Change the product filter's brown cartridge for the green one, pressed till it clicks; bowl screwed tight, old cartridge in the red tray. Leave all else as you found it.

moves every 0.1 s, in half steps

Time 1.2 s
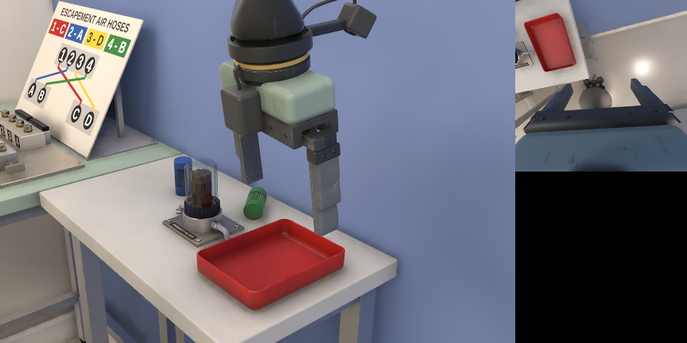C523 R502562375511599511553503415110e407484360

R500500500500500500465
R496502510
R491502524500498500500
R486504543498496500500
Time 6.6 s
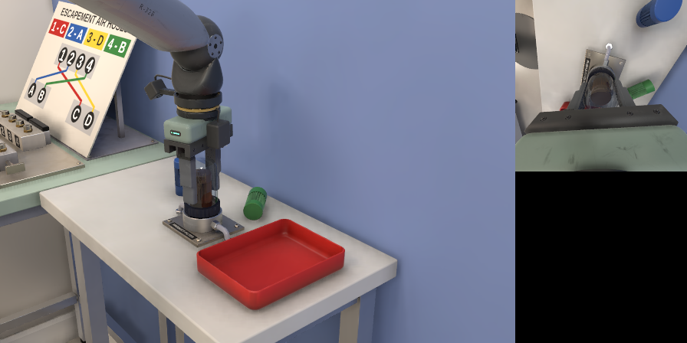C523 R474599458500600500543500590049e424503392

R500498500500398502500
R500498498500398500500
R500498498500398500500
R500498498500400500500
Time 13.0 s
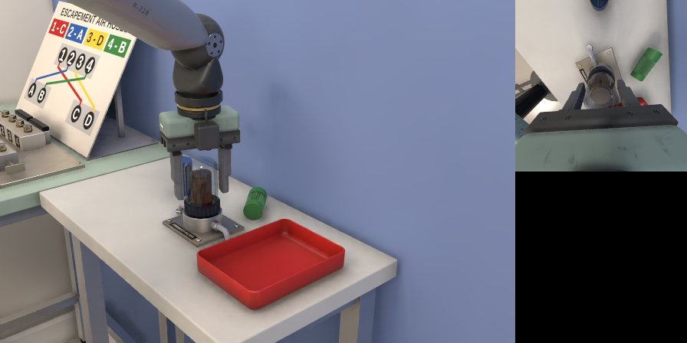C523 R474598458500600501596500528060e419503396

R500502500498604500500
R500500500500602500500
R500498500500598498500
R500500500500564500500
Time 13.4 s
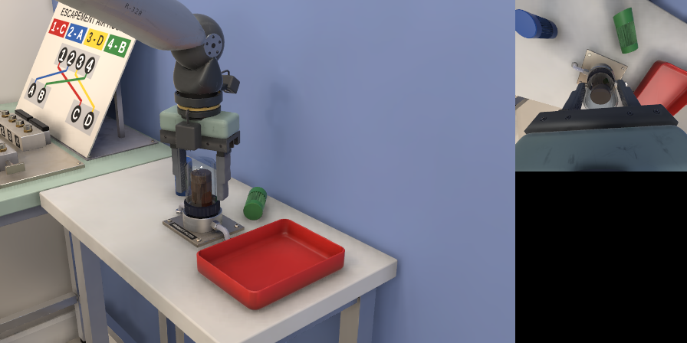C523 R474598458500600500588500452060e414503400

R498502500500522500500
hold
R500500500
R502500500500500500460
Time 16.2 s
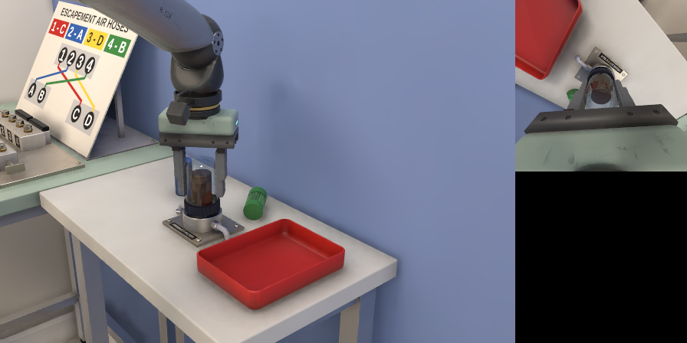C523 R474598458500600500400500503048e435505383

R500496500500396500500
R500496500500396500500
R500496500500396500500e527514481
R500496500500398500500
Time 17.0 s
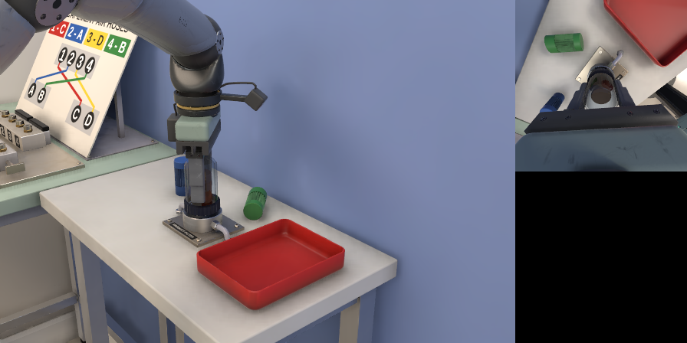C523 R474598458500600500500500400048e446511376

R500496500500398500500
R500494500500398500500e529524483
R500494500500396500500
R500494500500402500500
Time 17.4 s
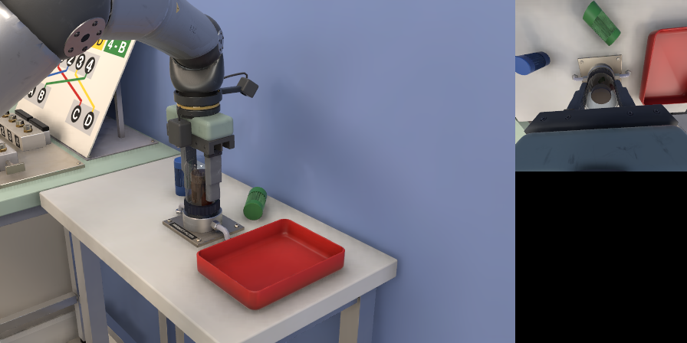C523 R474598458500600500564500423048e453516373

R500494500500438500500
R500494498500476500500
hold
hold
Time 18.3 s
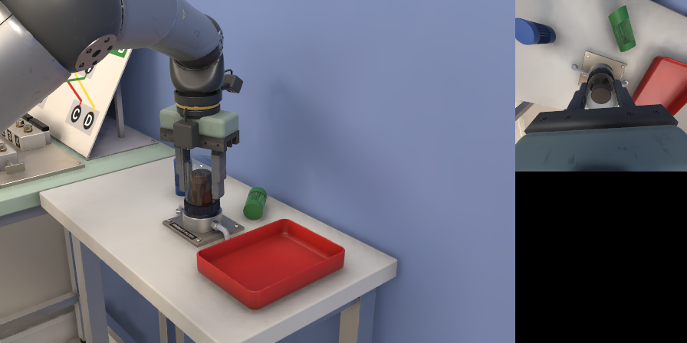C523 R474598458500600500588500453051e455518372

hold
R500500500500502500500
R500498500500532500500
R500496500500576500500
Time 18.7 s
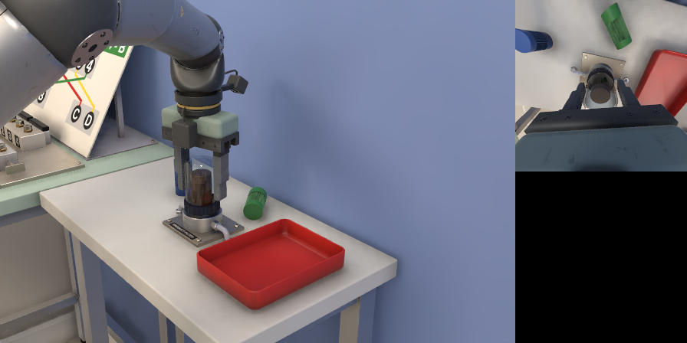C523 R474597458500600500578500437059e454517372

R500496500500598500500
R500498502500602500500
R500500500500602500500
R500500500500604500500
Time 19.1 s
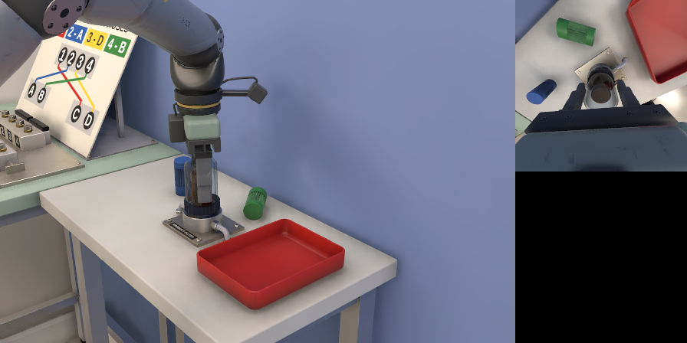C523 R474597458500600500510500401059e448512375

R500500500500604500500e479484513
R500500500500602500500
R500500498500602500500
R500500500500604500500
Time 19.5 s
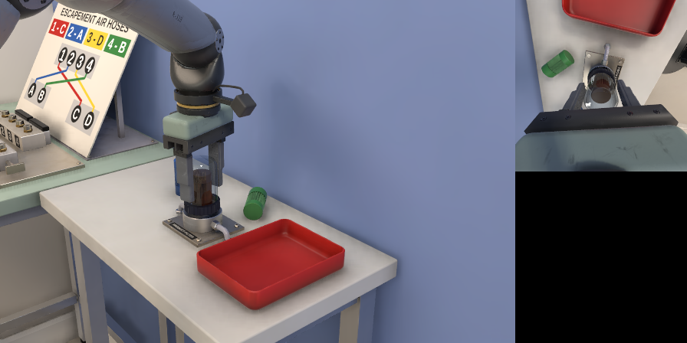C523 R474597458500600500436501423059e442508378

R500500500498604500500
R500500500498602500500
R498500500500602500500
R500500500500604500500
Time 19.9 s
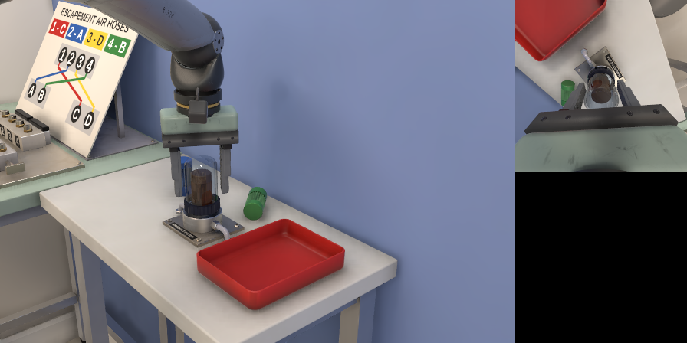C523 R474597458500600500400500493059e436505383

R500500500500604500500
R500500500500602500500
R500500500500602500500e482496511
R500500500500602500500
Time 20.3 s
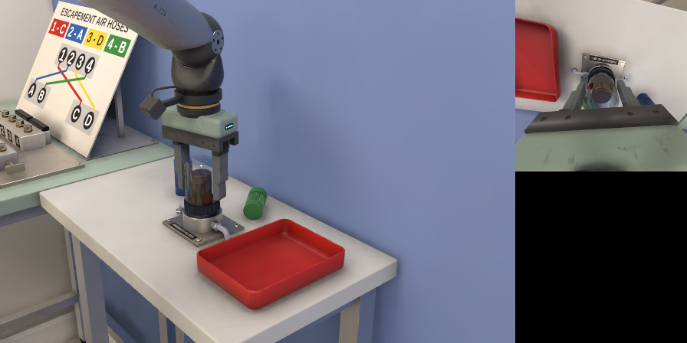C523 R474597458500600500425500566059e432504386

R500500500500602500500
R500500500500604500500
R500500500500604500500
R500500500500602500500
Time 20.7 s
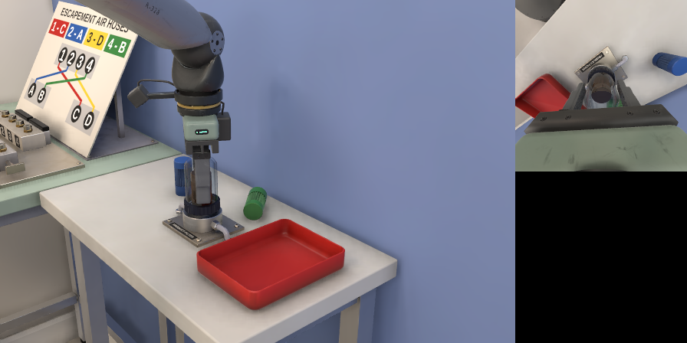C523 R474597458500600500495500600059e427503389

R500500500500602500500
R500500500500604500500
R500500500500602500500
R500500500500602500500
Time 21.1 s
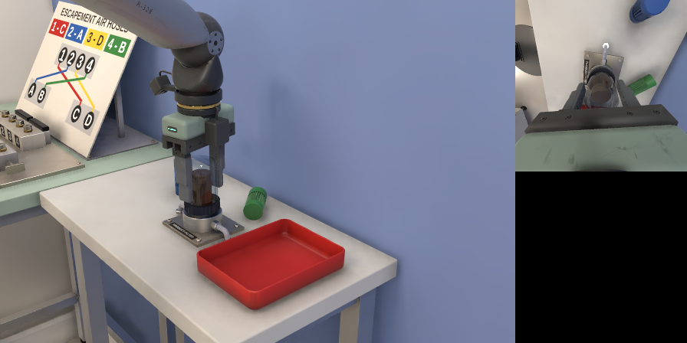C523 R474597458500600500568500573059e422502393

R500500500500604500500e485500513
R500500500500602500500
R500502500500602500500
R500502500500604500500
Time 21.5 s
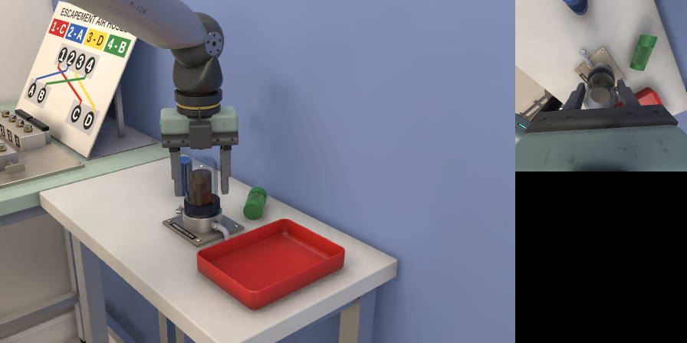C523 R474598458500600501600500502059e418503396

R500500500500604500500
R500500500500602500500
R500500500498570500500
R500500500498528500500
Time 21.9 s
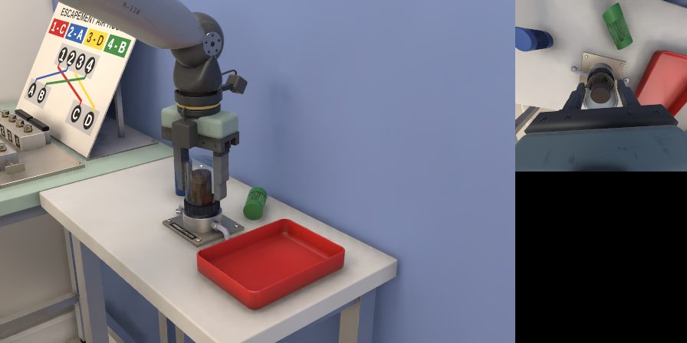C523 R474598458500600500583500444059e414503400

hold
hold
R500500500500498500460
R500500500500500500460
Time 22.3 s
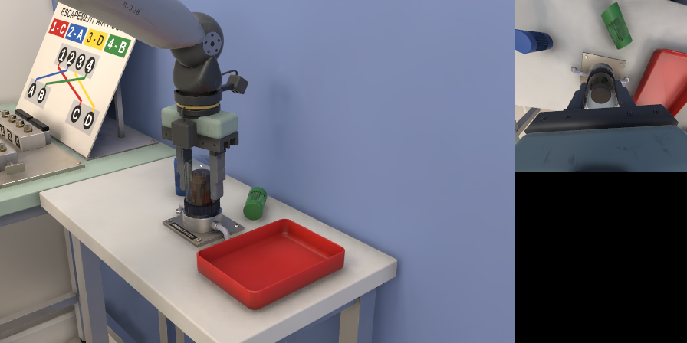C523 R474598458500600500583500444049e414503400

R500500500500500500490
R500500500500500500490
R500500500500498500490
R500500500500468500500
R500500500500426500500
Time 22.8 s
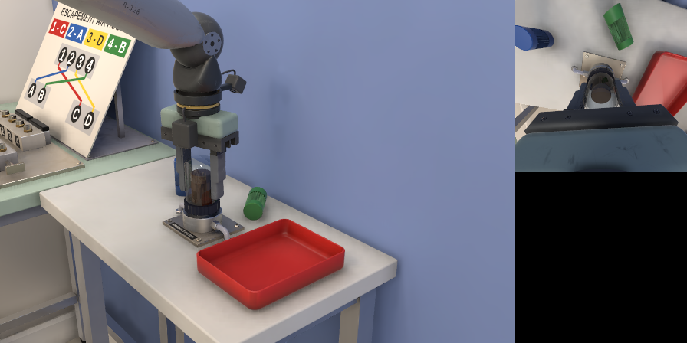C523 R474598458500600500588500452049e414503400

R500500500500402500500
R500500500500398500500
R500500500500396500500
R500500500500396500500e525496477
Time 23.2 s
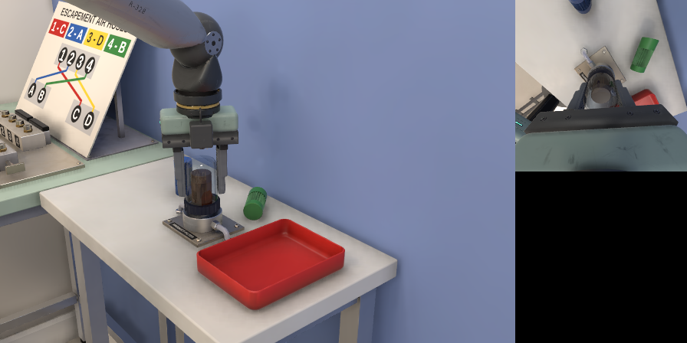C523 R474598458500600500596500527049e418503396

R500500500500396500500
R500498500500398500500
R500498500500398500500
R500498500500396502500
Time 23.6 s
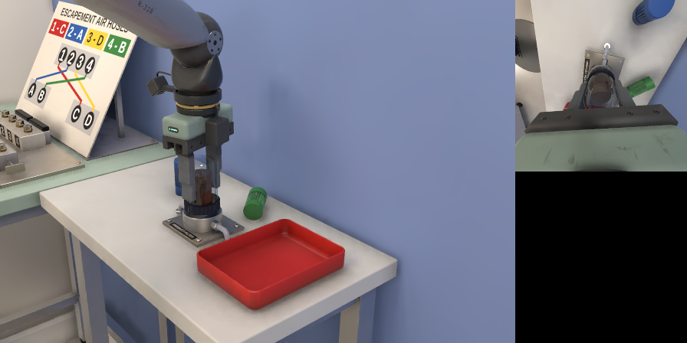C523 R474597458500600500548500588049e423502392

R500498500500396500500
R500498500500398500500
R500498500500398500500
R500498500500396500500
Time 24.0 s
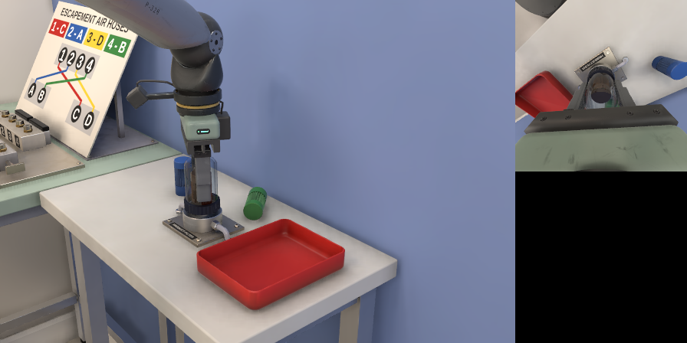C523 R474597458500600500471500596049e428503389

R500498500500396500500
R500498500500398500500
R500498500500398500500
R500498500500396500500e527508481
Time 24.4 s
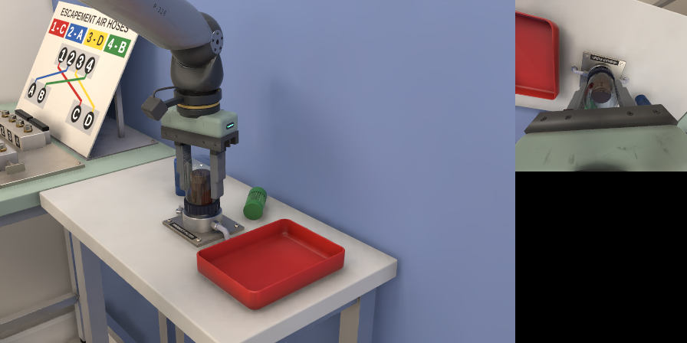C523 R474597458500600500411500546049e432504385

R500498500500396500500
R500496498500398500500
R500496500500398500500
R500496500500396500500
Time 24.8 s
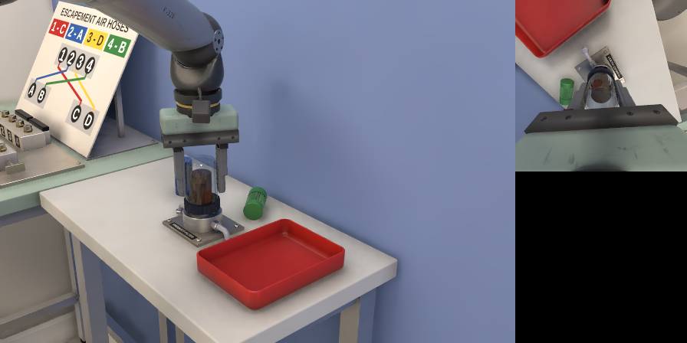C523 R474597458500600500403500478049e438506382

R500496500500396500500
R500496500500396500500
R500496500500398500500
R500496500500398500500e527516481
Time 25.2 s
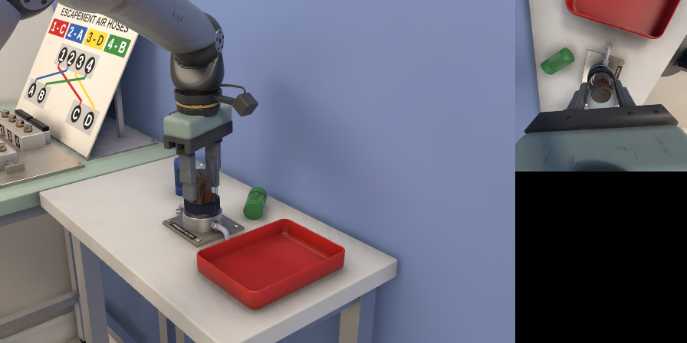C523 R474597458500600500448500414049e443508378

R500496500500396500500
R500496500500396500500
R500496500500396500500
R500496500500398500500
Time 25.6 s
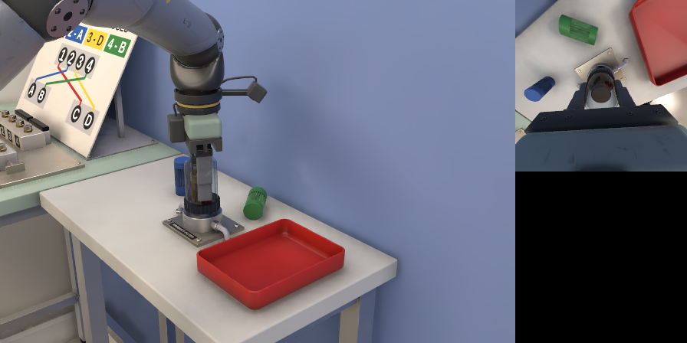C523 R474597458500600500535500406049e449513375

R500496500500398500500
R500494500500398500500e527524483
R500494500500428500500
R500502498500472500500
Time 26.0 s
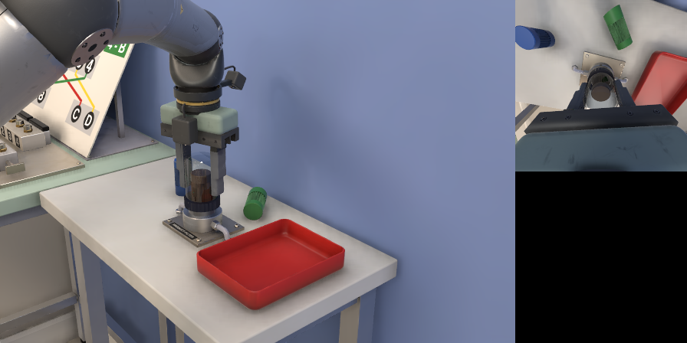C523 R474596458500600500587500450049e454517372

hold
hold
R500494500
R500484500
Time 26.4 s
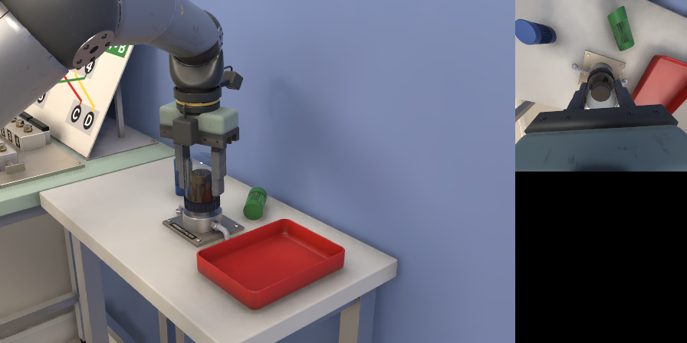C523 R474596458500600500588500452049e454517372

R500474500
R500464500
R500446500
R498432500
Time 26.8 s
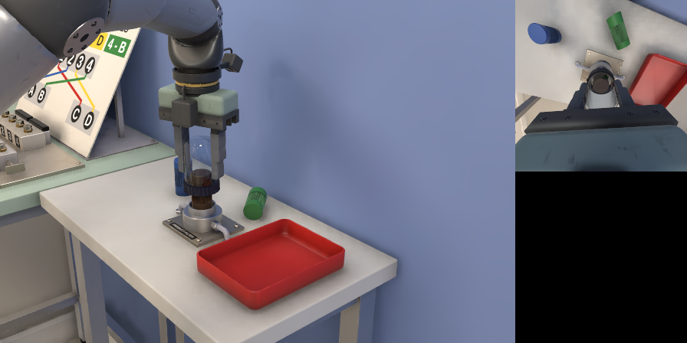C523 R474588458500600500588500452049e452514371

R488420505500502500500
R475418513500506500500
R443438526500508500500
R418470538500508500500
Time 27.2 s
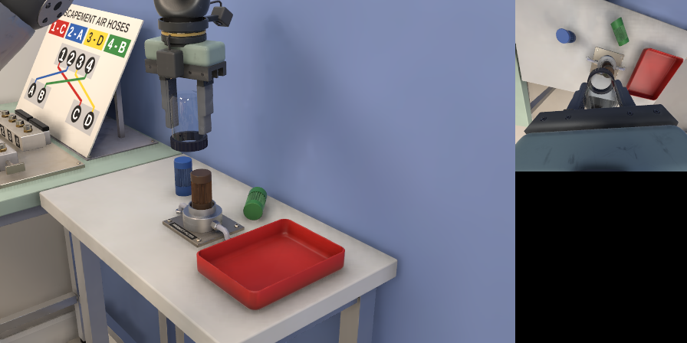C523 R467571461500600501586500449049e446509373

R408498542498510500500
R412522540500510502500
R427552533500510500500e493508526
R445578522500510500500
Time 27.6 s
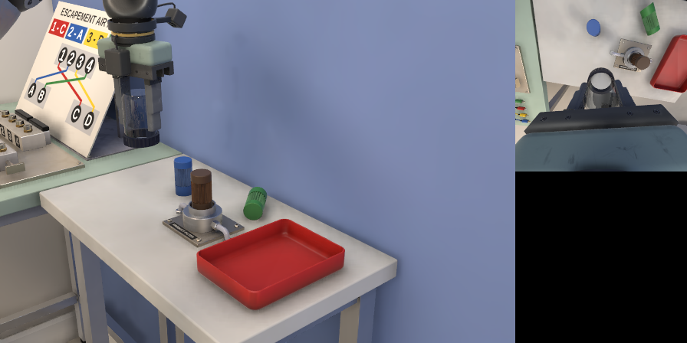C523 R448576469501600500582500442049e441508380

R467594515500510502500
R480594509502508500500
R492584504502506500500
R496570500
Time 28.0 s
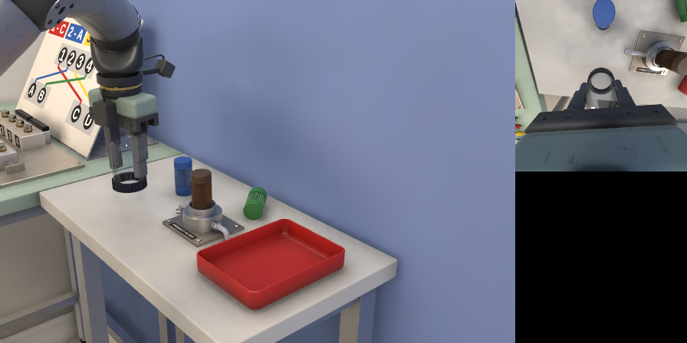C523 R443596472500600500578500437049e443512385

R500552500
R500536500
R500524498
R500516500
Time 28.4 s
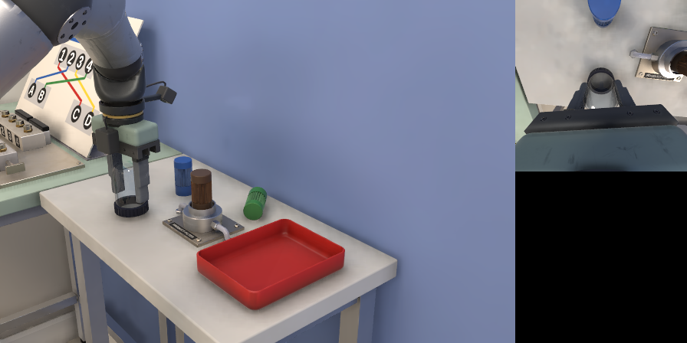C523 R443606472500600500578500437049e445515386

hold
R500504500
hold
hold
R500500500
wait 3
R500500500500500500531
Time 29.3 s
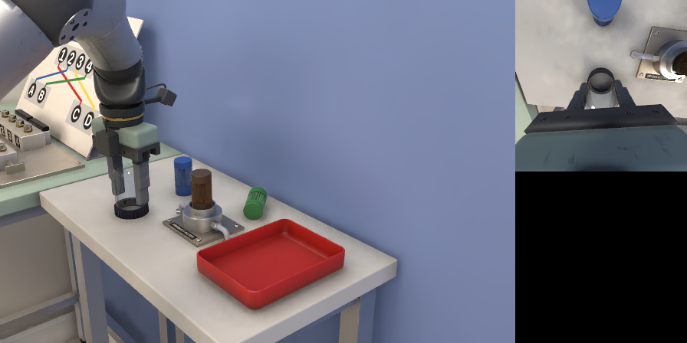C523 R443606472500600500578500437049e445516387

hold
hold
hold
hold
hold
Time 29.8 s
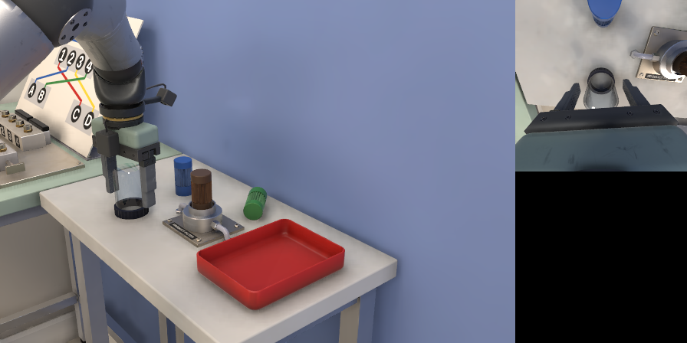C523 R443606472500600500578500437080e445516387

R500486500
R500472500
R500454500
R502442500500502500500
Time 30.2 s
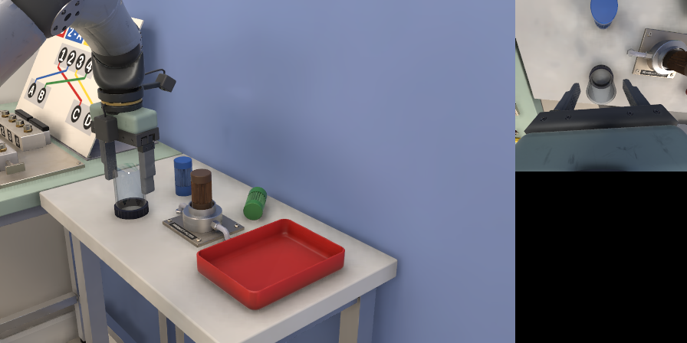C523 R443598472500600501578500437080e444513385

R506428498502504496500
R518422495506508492500
R545438482509512488500
R573462469511514485500
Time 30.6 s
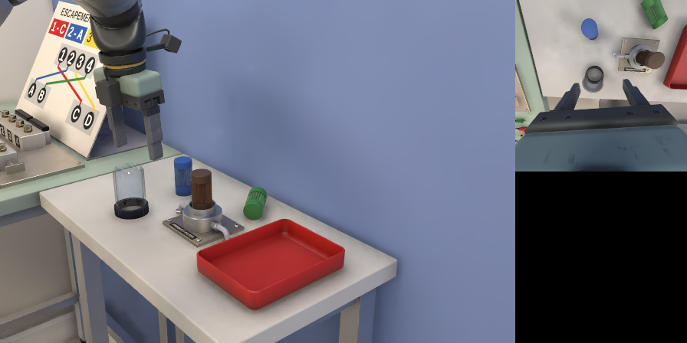C523 R450584469508600506573498432080e439506379

R584482462513514485500
R588496462515516483500
R587512464515516485500
R577526469513514487500
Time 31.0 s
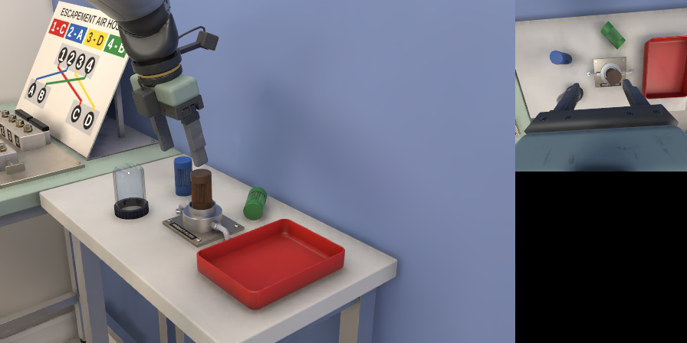C523 R469584461520597515564499423080e438501368

R555542480512510489500e511504484
R530552493508506492500e514510497
R512550499504504496500
R504540502
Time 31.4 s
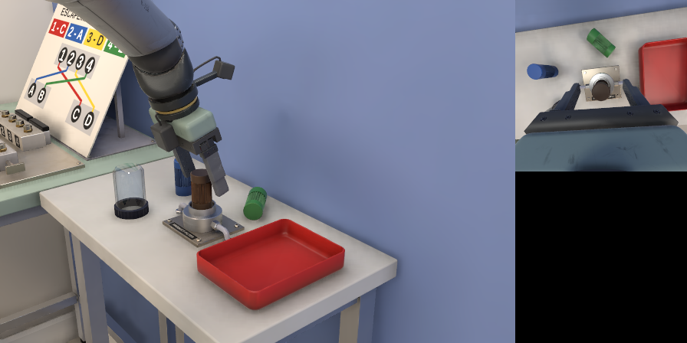C523 R475595459525595519561500420080e441503367

R502528502
R500520500
R498510500
R500504500
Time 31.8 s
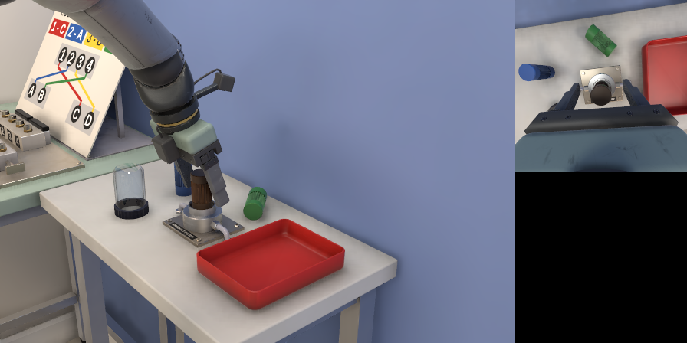C523 R475599459525595519561500420080e442504369

hold
hold
R500500500500500500460
R500500500500500500460
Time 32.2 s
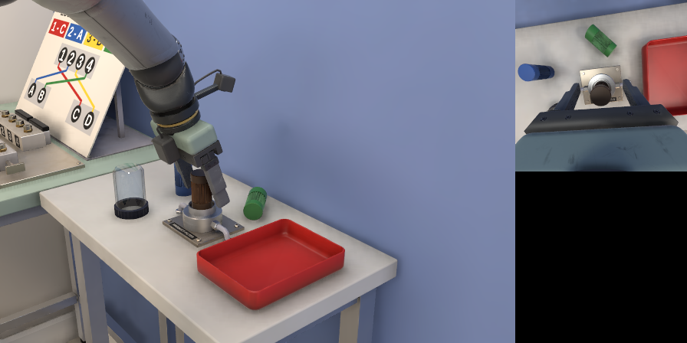C523 R476599459525595519561500420066e442504369

R500500500500500500460
R500500500500500500460
R500500500500500500460
hold
